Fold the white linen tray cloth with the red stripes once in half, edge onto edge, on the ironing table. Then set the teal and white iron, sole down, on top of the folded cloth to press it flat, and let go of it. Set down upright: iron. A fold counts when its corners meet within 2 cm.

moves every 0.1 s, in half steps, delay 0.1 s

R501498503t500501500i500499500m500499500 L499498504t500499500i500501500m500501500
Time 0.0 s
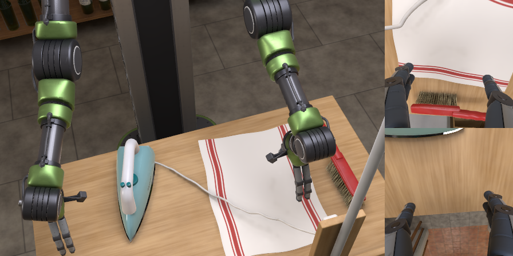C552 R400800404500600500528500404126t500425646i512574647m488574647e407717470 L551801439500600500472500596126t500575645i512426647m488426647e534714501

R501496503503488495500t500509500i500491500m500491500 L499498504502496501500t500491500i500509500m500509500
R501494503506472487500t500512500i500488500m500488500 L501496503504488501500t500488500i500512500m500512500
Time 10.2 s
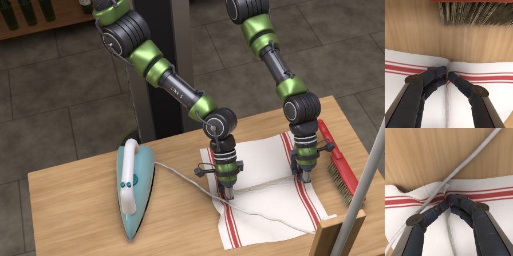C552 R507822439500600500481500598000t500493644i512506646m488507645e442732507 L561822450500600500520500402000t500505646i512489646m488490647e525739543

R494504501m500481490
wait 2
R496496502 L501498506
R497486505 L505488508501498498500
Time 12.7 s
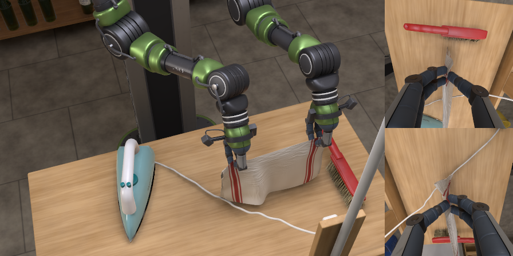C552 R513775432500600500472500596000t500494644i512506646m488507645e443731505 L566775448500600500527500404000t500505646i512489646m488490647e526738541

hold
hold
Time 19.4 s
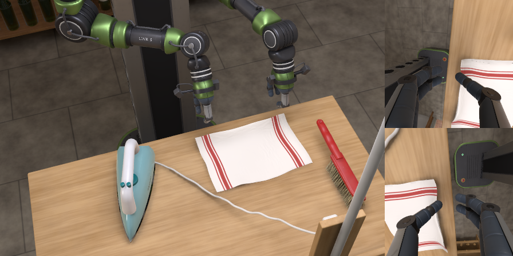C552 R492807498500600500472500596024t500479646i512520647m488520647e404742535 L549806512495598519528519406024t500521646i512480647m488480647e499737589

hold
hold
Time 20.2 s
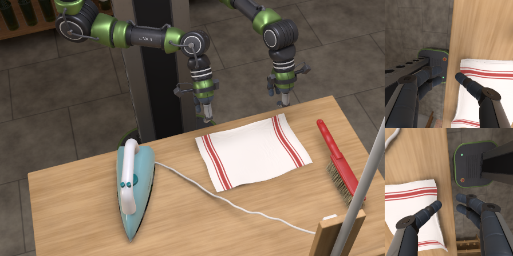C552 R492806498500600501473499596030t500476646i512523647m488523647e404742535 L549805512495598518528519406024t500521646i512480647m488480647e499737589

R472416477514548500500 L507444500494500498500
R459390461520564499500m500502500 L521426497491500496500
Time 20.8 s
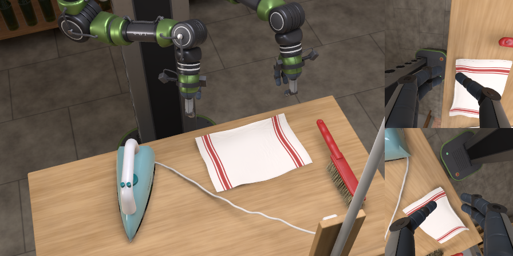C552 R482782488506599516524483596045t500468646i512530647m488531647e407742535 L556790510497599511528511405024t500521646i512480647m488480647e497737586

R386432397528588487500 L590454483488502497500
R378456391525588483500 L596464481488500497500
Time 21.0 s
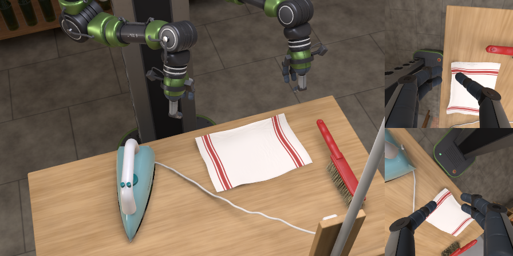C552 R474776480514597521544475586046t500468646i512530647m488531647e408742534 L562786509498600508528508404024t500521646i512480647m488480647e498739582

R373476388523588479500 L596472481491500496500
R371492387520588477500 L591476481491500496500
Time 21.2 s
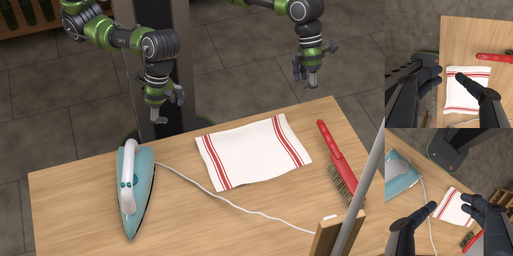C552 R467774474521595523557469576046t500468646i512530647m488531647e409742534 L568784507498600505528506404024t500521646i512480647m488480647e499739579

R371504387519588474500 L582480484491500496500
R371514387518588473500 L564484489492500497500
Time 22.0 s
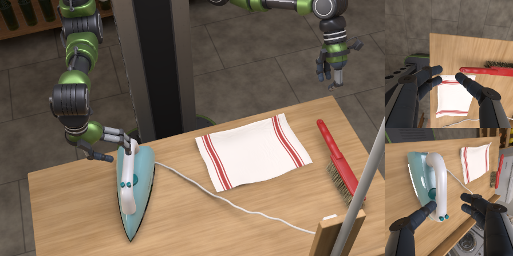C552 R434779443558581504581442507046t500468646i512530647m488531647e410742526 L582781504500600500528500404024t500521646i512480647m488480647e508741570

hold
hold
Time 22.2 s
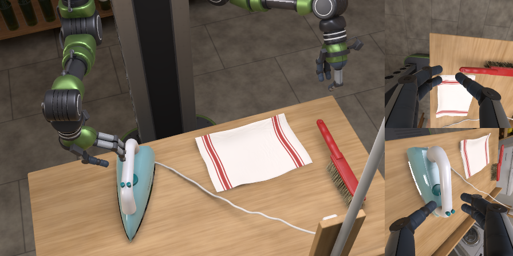C552 R432780440559580501580441501046t500468646i512530647m488531647e410741525 L582781504500600500528500404024t500521646i512480647m488480647e508741570

hold
hold
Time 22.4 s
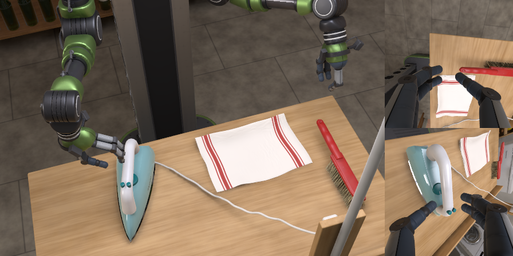C552 R432781440559580500580441500046t500468646i512530647m488531647e409741525 L583781504500600500528500404024t500521646i512480647m488480647e508741570

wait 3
R501500503
hold
hold
R502506504
R507514504
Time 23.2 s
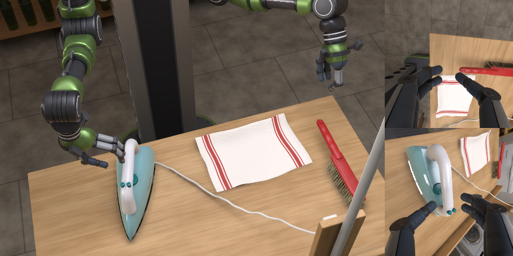C552 R432781440559581500581441500046t500468646i512530647m488531647e409741525 L583781504500600500528500404024t500521646i512480647m488480647e508741570

R517532507499498502500
R527548506
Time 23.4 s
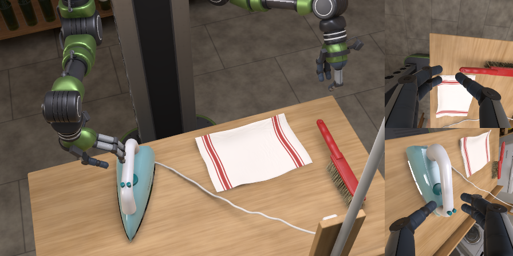C552 R432781440559581500581441500046t500468646i512530647m488531647e410741525 L583781504500600500528500404024t500521646i512480647m488480647e508741570

R536558504
R540562505
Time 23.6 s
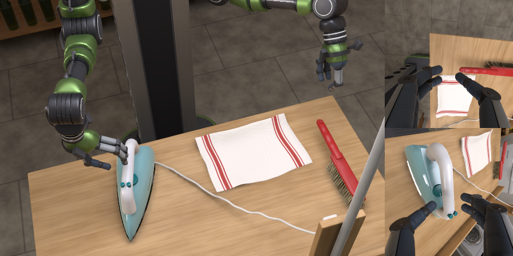C552 R434784441559581500581441500046t500468646i512530647m488531647e410741526 L582781504500600500528500404024t500521646i512480647m488480647e508741570

R537556502
R534548503
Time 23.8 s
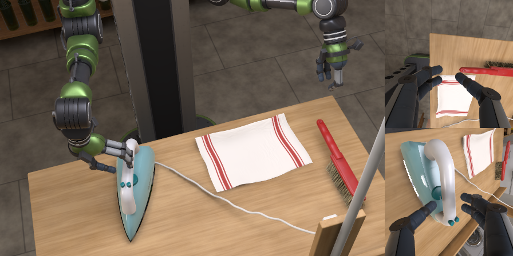C552 R437789441559581501581441500046t500468646i512530647m488531647e410741526 L583781504500600500528500404024t500521646i512480647m488480647e508741570

R525534502
R518522502
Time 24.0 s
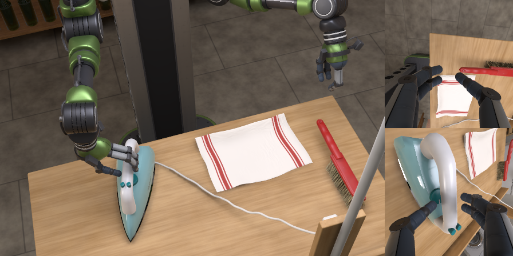C552 R439793441559581501581441500046t500468646i512530647m488531647e410742526 L583781504500600500528500404024t500521646i512480647m488480647e508741570

R509512501
hold
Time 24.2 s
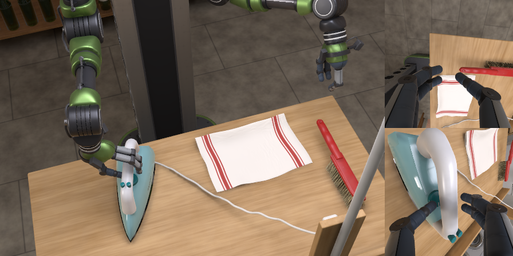C552 R441796441559581501581441501046t500468646i512530647m488531647e410742526 L583781504500600500528500404024t500521646i512480647m488480647e508741570

hold
Rt500504500i500496500m500496500
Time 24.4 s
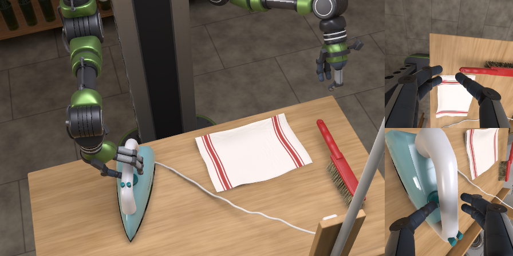C552 R442796441559581500581441500046t500468646i512530647m488531647e410741526 L583781504500600500528500404024t500521646i512480647m488480647e508741570

Rt500505500i500495500m500495500
Rt500505500i500495500m500495500
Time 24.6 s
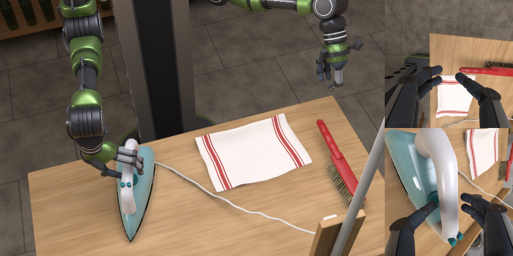C552 R442797441559581500581441501045t500468646i512530647m488530647e410741526 L583781504500600500528500404024t500521646i512480647m488480647e508741570

Rt500505500i500495500m500495500
Rt500505500i500495500m500495500
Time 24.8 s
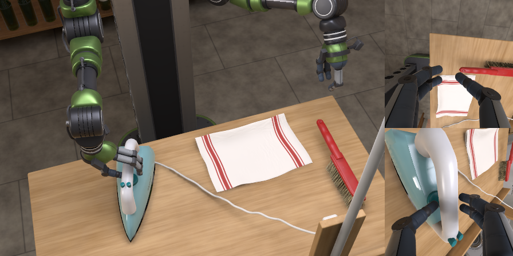C552 R442797441559581500581441501037t500472646i512526647m488527647e410741526 L583781504500600500528500404024t500521646i512480647m488480647e508741570

Rt500505500i500495500m500495500
Rt500505500i500495500m500495500
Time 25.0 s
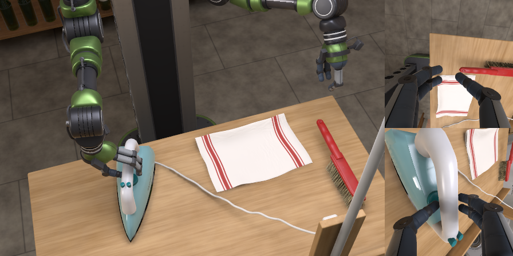C552 R442797441559581500581441501031t500475646i512523647m488524647e410741526 L583781504500600500528500404024t500521646i512480647m488480647e508741570

Rt500505500i500495500m500495500
Rt500505500i500495500m500495500
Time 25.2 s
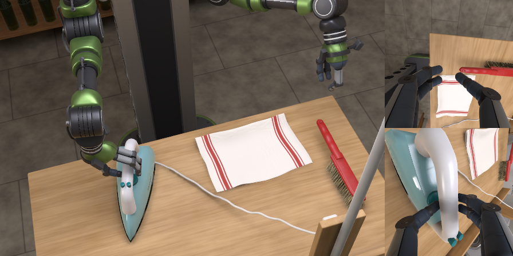C552 R442797441559581500581441501026t500478646i512521647m488522647e410741526 L583781504500600500528500404024t500521646i512480647m488480647e508741570

Rt500505500i500495500m500495500
Rt500505500i500495500m500495500
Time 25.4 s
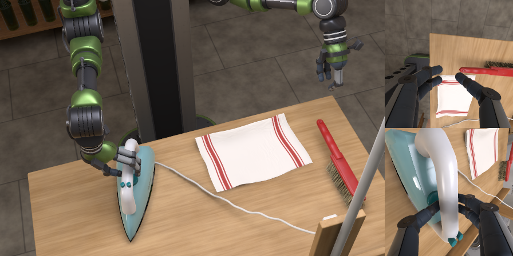C552 R442797441559581500581441501021t500481646i512518647m488519647e410741526 L583781504500600500528500404024t500521646i512480647m488480647e508741570

Rt500505500i500495500m500495500
Rt500500499i500495500m500495500
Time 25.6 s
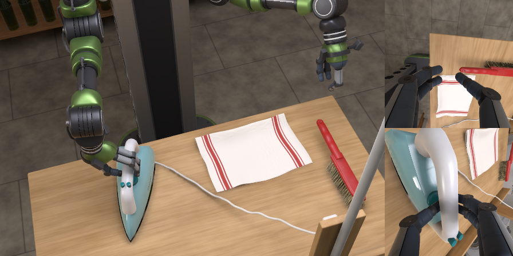C552 R442797441559581500581441501015t500483646i512515647m488515647e410742526 L583781504500600500528500404024t500521646i512480647m488480647e508741570

Rt500499500i500494500m500495500
Rt500507497i500496498m500496498
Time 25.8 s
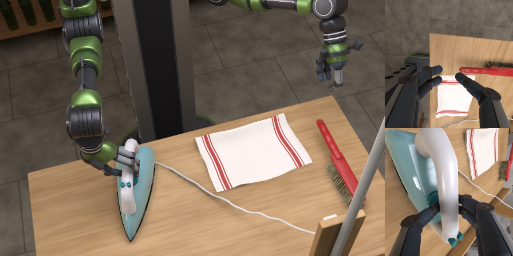C552 R442797441559581500581441501013t500483646i512513647m488513647e410742526 L582781504500600500528500404024t500521646i512480647m488480647e508741570

Rt500520492i500489495m500489495
Rt500529484i500482490m500481490
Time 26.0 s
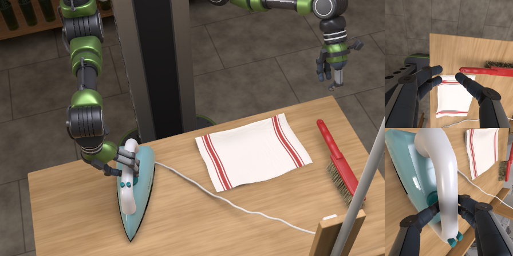C552 R442797441559581500581441501010t500484645i512511647m488512647e410741526 L583781504500600500528500404024t500521646i512480647m488480647e508741570

Rt500530483i500480489m500480489
Rt500526485i500481490m500481490
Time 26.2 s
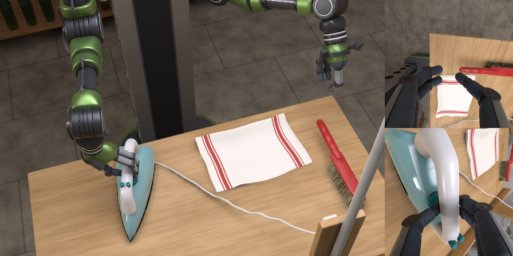C552 R442798441559581501581441500000t500491643i512507644m488507644e410742526 L583781504500600500528500404024t500521646i512480647m488480647e508741570

Rt500519490i500487494m500488494 L499498504
Rt500516491m500488495
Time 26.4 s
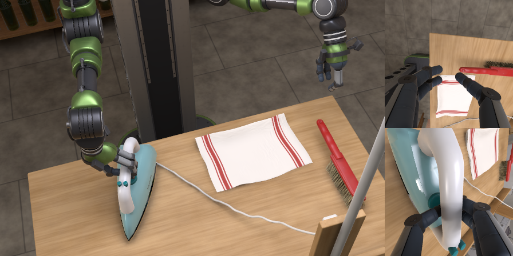C552 R442798441559581501581441500000t500496640i512503642m488503642e410742526 L582781504500600500528500404024t500521646i512480647m488480647e508741570

Rt500517491
Rt500518490i500488494m500487493
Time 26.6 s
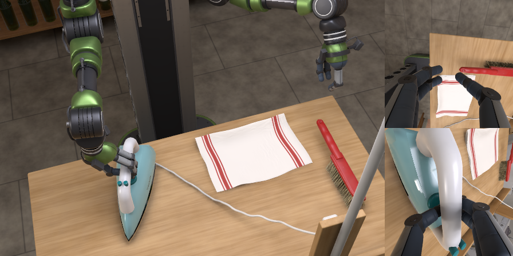C552 R442797441559581500581441500000t500496641i512503643m488502642e410742526 L582781504500600500528500404024t500521646i512480647m488480647e508741570

Rm500487493
Rm500486492
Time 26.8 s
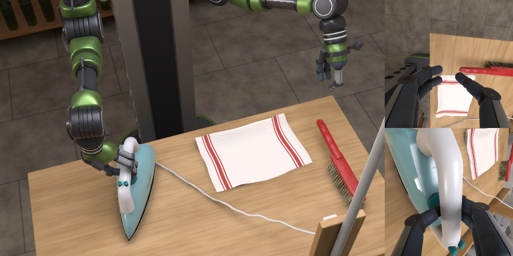C552 R442797441559581500581441500000t500496641i512502643m488502642e410742526 L582781504500600500528500404024t500521646i512480647m488480647e508741570

hold
R502486504499502502500
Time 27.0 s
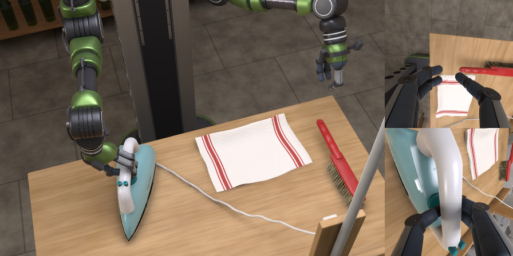C552 R442797441559581500581441500000t500496641i512502643m488502642e410742526 L582781504500600500528500404024t500521646i512480647m488480647e508741570

R506478506499506502500m500485491
R514466512500514500500t500518490i500488495
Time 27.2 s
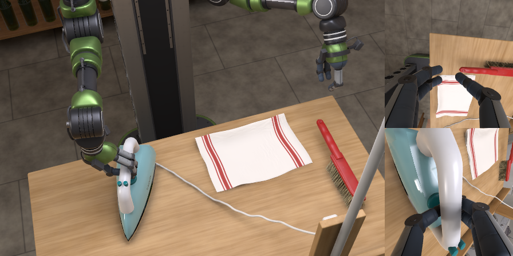C552 R442797441559581500581441500000t500496641i512502643m488502642e410742527 L582781504500600500528500404024t500521646i512480647m488480647e508741570

R525454516498524499500i500489495
R545444527498532499500
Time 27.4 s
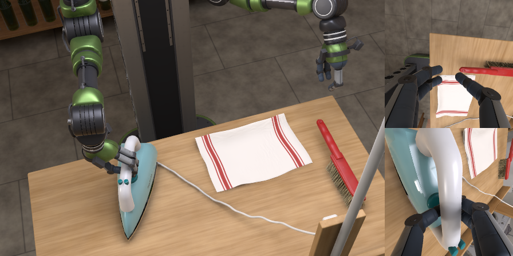C552 R443795441559581498581441497000t500495641i512502643m488501642e410742527 L582781504500600500528500404024t500521646i512480647m488480647e508741570

R562432536500538500500m500484490
R585438546500540500500
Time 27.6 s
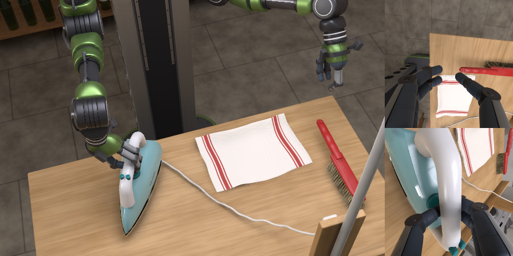C552 R448790443558581491580441489000t500495641i512502643m488501642e410742531 L582781504500600500528500404024t500521646i512480647m488480647e508741570

R600450551500542500500
R613468557500544500500t500518491
